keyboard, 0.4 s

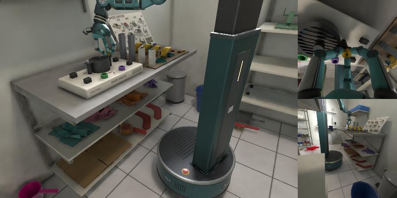R -229 272 985, 16 98 15, 68 -22 70, 21, tips 0 -20 151, 16 9 151, -17 10 151. Base. Camera 1199, -1 50 86, 100 2 0

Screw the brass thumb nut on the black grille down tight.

> a1 e26 x15 index 1 0 1
